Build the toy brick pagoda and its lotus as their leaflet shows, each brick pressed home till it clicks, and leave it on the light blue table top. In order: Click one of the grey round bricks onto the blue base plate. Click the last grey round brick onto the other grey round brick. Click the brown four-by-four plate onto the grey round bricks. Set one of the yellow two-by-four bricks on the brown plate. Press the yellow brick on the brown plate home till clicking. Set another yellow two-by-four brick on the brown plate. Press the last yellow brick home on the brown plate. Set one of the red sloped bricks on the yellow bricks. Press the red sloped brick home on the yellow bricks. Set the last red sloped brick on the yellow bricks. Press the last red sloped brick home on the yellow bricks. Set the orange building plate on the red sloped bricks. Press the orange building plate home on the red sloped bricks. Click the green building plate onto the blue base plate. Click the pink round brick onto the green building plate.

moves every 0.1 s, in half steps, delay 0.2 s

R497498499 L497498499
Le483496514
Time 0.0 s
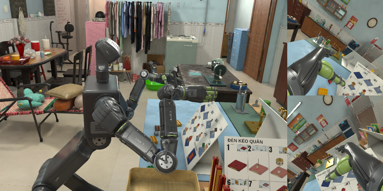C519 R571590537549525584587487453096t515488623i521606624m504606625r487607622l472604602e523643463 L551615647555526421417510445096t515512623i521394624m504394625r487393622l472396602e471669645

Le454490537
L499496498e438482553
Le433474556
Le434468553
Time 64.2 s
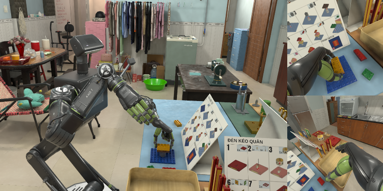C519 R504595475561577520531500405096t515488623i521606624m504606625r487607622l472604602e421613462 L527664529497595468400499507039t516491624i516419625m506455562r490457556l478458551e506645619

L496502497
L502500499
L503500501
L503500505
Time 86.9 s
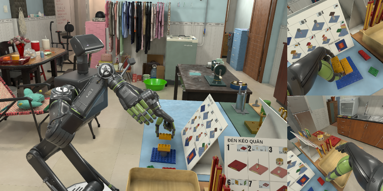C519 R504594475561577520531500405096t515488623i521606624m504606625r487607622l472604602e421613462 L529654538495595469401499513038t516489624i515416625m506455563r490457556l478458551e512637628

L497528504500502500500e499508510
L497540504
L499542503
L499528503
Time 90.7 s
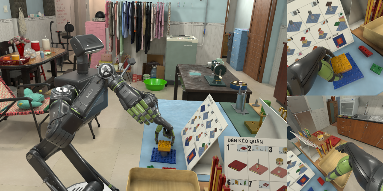C519 R504595475561577520531500405096t515488623i521606624m504606625r487607622l472604602e421613462 L529664538495595470401499513042t516491624i515413625m506455563r490457556l478458551e510641630

L514460497515500498500t500507500i500495500m500502508r500501505l500501504
L531470494525500495500t500501500m500501507r500501503l501501503
L542482493529500495500m500500505r500500506l501500506e510448456
L547494494528500496500i500501500
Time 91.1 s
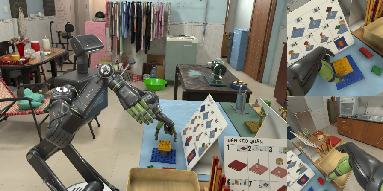C519 R504594475561577520531500405096t515488623i521606624m504606625r487607622l472604602e421613462 L532657537497598480401499514055t515501624i515405625m506457571r490459560l478460554e512634624

L541500495523500496500r500501505
L530504497520500495500r500500502
L516502500m500500501
hold
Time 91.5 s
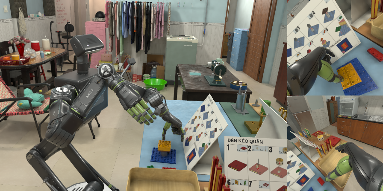C519 R504595475561577520531500405096t515488623i521606624m504606625r487607622l472604602e421613462 L541658536499600499401499514054t515500624i515406625m506457574r490460566l479461559e513627616

L499498503
hold
hold
hold
L498498501
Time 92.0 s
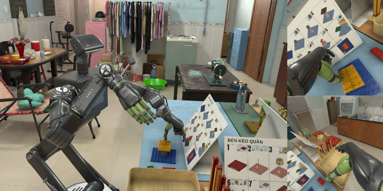C519 R504594475561577520531500405096t515488623i521606624m504606625r487607622l472604602e421613462 L542658536500600500401500514054t515500624i515406625m506457574r490460566l479461559e513627616

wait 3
L499504503
L499510503
L501512502
L500508500
L498506501
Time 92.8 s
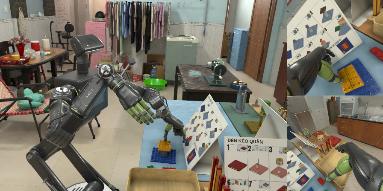C519 R504594475561577520531500405096t515488623i521606624m504606625r487607622l472604602e421613462 L542660536500600500401500514054t515500624i515406625m506457574r490460566l479461559e512628616

L498508501
hold
L498506501t500499500
hold
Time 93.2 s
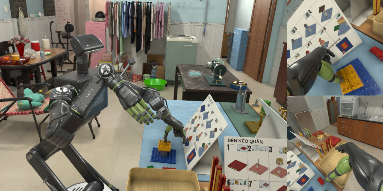C519 R504594475561577520531500405096t515488623i521606624m504606625r487607622l472604602e421613462 L542660536499600500401500514054t514501624i515406625m506457574r490460566l479461559e512628615

hold
L498510501
L499514498t502498501
L499518498
L499522498
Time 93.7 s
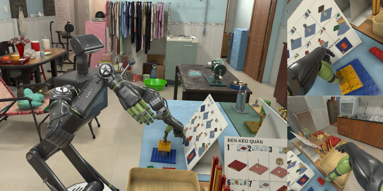C519 R504594475561577520531500405096t515488623i521606624m504606625r487607622l472604602e421613462 L542661535499600499401499514055t513502624i515406625m506457574r490460566l479461559e512628615

L499526498t505497501
L497530499t506496501
Lt507495501
L497528502t508494501
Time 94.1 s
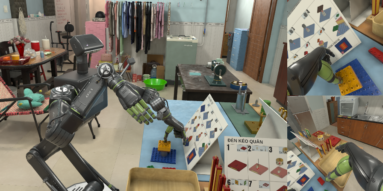C519 R504594475561577520531500405096t515488623i521606624m504606625r487607622l472604602e421613462 L542661534498600499401498514057t511503624i515406625m506457574r490460566l479461559e512628614

L497524502502498495500t509493502
Lt510493502
Lt511492502
hold
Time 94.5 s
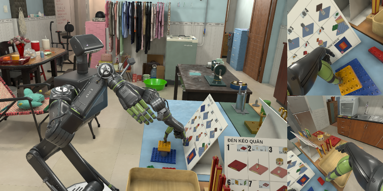C519 R504594475561577520531500405096t515488623i521606624m504606625r487607622l472604602e421613462 L542662534497600500401497514056t511503624i515406625m506457574r490460566l479461559e512628613

L497526504t512491502
L498528505t513491502
L498532505t513490502
L497534504
Lt512489501
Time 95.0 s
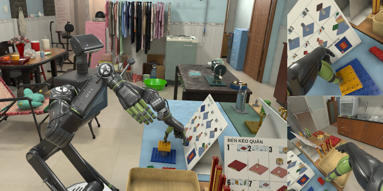C519 R504594475561577520531500405096t515488623i521606624m504606625r487607622l472604602e421613462 L542662535497600500401497514057t513503624i515406625m506457574r490460566l479461559e512628614

Lt512488501
hold
Lt512488501
L499534503t512487502
L498538505
L499540507
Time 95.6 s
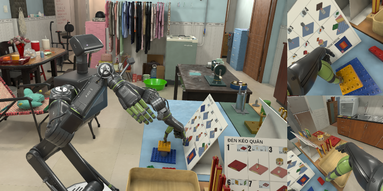C519 R503594475561577520531500405096t515488623i521606624m504606625r487607622l472604602e421613462 L542662535497600500401497514056t514502624i515406625m506457574r490460566l479461559e512628614

Lt512486502
Lt511486501
Lt510486501
hold
Lt509485501
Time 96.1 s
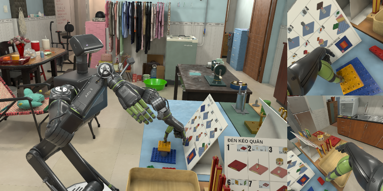C519 R503594475561577520531500405096t515488623i521606624m504606625r487607622l472604602e421613462 L542662536496600499401496514055t516502624i515406625m506457574r490460566l479461559e512629615

L496534505
L492526507
L491518508
L488512511t507488501
L487508514
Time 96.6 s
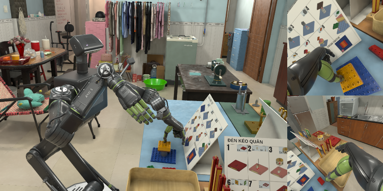C519 R504594475561577520531500405096t515488623i521606624m504606625r487607622l472604602e421613462 L540661537496600500401497514050t518497625i515406625m506457574r490460566l479461559e512629616

L490502515t504494501
L493498513t502498501e504496511
L496492509t499502501
L498486505t496504500
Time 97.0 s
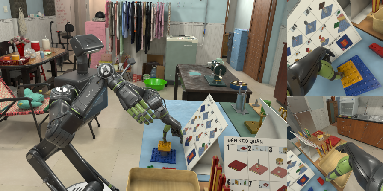C519 R504594475561577520531500405096t515488623i521606624m504606625r487607622l472604602e421613462 L539661538499600500401499514043t524489626i515406625m506457574r490460566l479461559e513629618

L497482504t495506499
L497486504t494508499
Lt495507499
hold
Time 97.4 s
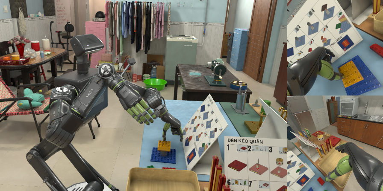C519 R504594475561577520531500405096t515488623i521606624m504606625r487607622l472604602e421613462 L539658539500600500401500513049t518495625i515406625m506457574r490460566l479461559e513628618

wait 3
Rm500499500
Ri498500500m500485500r500492501l500499501
Ri496500500m500453485r500462496l502480507
Ri495500500m501445465r502437471l505448498
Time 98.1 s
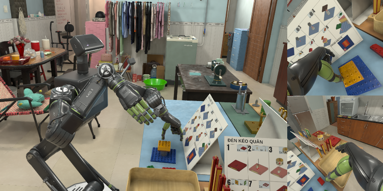C519 R504594475561577520531500405096t515488623i521606624m504606625r487607622l472604602e421613462 L539658539500600500401500513053t515500625i515406625m506457574r490460566l479461559e513628618

Rm502457453r502446450l507437471
Ri498500500m502482464r502473451l505458452
Rr501495472
Rm501499494l501500484
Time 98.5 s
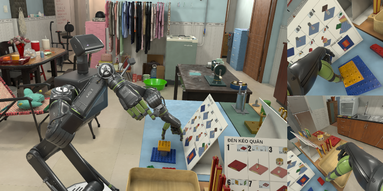C519 R504594475561577520531500405072t515488623i516604624m505546585r489541584l478543590e421613462 L539658539500600500401500513053t515500625i515406625m506457574r490460566l479461559e513628618

Rl501500498
R504508507498494505500t500511501i500489501r500500499l500500497 L501486511497498499500
R517530514493482513500r500500499 L503464526494494501500e514474524
R525544520492474518500t500508501 L509448552488490502500e520470553
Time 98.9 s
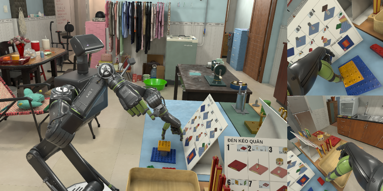C519 R504595475561577520531500405072t515488623i516605624m506544575r490540567l479538563e421613462 L539658539500600500401500513053t515500625i515406625m506457574r490460566l479461559e513627619

R529548523491472521500i500498500 L515446579480484502500e519484579
R528548526488472520500t500502500i499499500 L517452596475480500500e512500594
R527550524487472521500t500502500 L518456602475478500500
R526550522486472519500 L518456602475478500500
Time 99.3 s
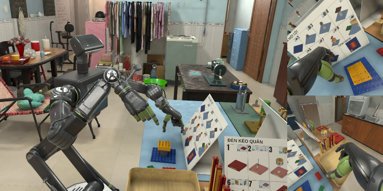C519 R509605479545586525549500413056t515498625i516594625m507544574r490540566l478539559e424615464 L541648551500599489400500504053t515500625i515406625m506457574r490460566l479461559e517624634

R528550521485472518500 L518460602477478499500
R528550521485472518500 L517458603476478498500
R527550524485472518500 L517458603476478498500e478496604
R525550525484474516500 L516460601476478495500
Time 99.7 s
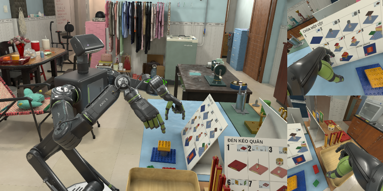C519 R514616483527594523566500425054t515500624i515594625m507544574r490540566l478539559e429617466 L545639572504595471401500487053t515500625i515406625m506457574r490460566l479461559e515626656

R525550525483474514500 L516458601476478495500
R527550524480472513500 L515458600475480493500
R526550522479472512500 L515460597477480492500
R524550523481472511500 L513464589480480493500
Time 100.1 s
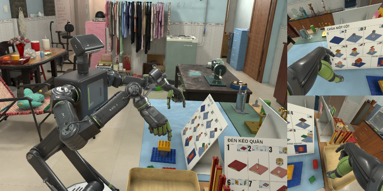C519 R520628488511598515580500440054t515500624i515594625m507544574r490540566l478539559e434619469 L550630593514588455404500471053t515500625i515406625m506457574r490460566l479461559e507624678

R524552523481472511500 L511468576483482494500
R524552523478472510500 L510472563487486493500
R523552524479472507500 L508478551490490494500
R522552527479472507500 L502484533493492495500
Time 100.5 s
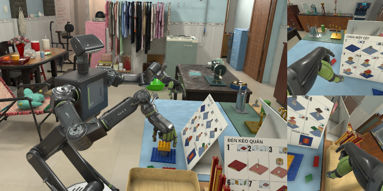C519 R525640492500600501591500459054t515500624i515594625m507544574r490540566l478539559e439622472 L553623611525580445409500458053t515500625i515406625m506457574r490460566l479461559e497621693

R520552528478472506500 L499492514
R518548531477472504500
R512546537477474504500e514508513
R505542538479476503500
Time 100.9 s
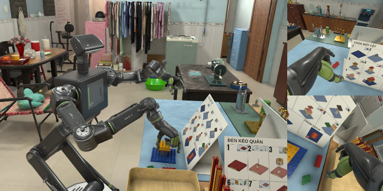C519 R530651497496599484598500479054t515500624i515594625m507544574r490540566l478539559e443625476 L554620617530577443411500454053t515500625i515406625m506457574r490460566l479461559e493620697

R497534531484480500500
R494526522491488500500
R496510509
hold
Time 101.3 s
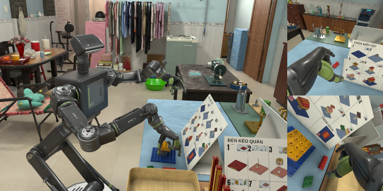C519 R531660504499595470600500495054t515500624i515594625m507544574r490540566l478539559e445627478 L554620617530577443411500454053t515500625i515406625m506457574r490460566l479461559e493620697

R499498498500500500500
hold
R497498499
L497496499
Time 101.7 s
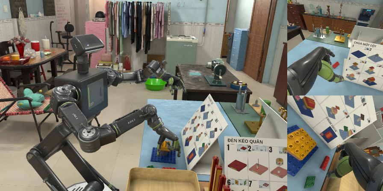C519 R531661505498595469600500496054t515500624i515594625m507544574r490540566l478539559e445627478 L554620617530577443411500454053t515500625i515406625m506457574r490460566l479461559e493620697

R496498497
L496496497
R496498497
hold
hold
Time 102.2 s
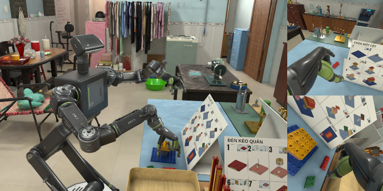C519 R531661505498595469600500496054t515500624i515594625m507544574r490540566l478539559e445627478 L554620617530577443411500454053t515500625i515406625m506457574r490460566l479461559e494620696

hold
R502518487
R505538476
R504552470
R505554472
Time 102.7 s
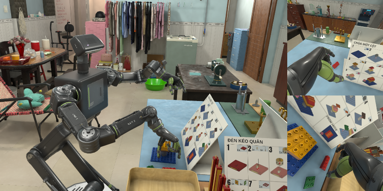C519 R532665502498595469600501496054t515500624i515594625m507544574r490540566l478539559e444629478 L554620617530577443411500454053t515500625i515406625m506457574r490460566l479461559e494620696

R503554480
R501546490 L497496499
R498536497
R497526499
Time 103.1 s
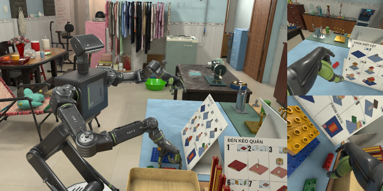C519 R533676498498595469600501496054t515500624i515594625m507544574r490540566l478539559e442634478 L554620617530577443411500454053t515500625i515406625m506457574r490460566l479461559e494620696

R497512499502498499500
hold
R496506497
hold
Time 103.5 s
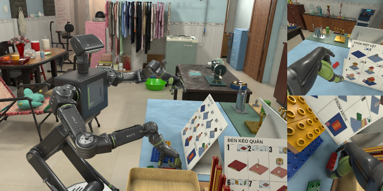C519 R533679498499595470600500497055t514499624i514594625m507544574r490540566l478539559e441635478 L554620617530577443411500454053t515500625i515406625m506457574r490460566l479461559e494620696

Rt502506500i501493500
R496498497t501506500
R496492497
R496490497t500506500i500493500
R497492499t500506500i500493500
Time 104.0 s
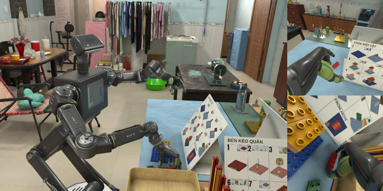C519 R533679498498595470600501497047t515504624i515587625m507544574r490540566l478539559e441635478 L554620617530577443411500454053t515500625i515406625m506457574r490460566l479461559e494620696

Rt500506500i500493500
Rt500501500i500498500
Rt501508500i501492500m500500499r500500499
Rt501517499i501484499m500500497r500500497l501501498
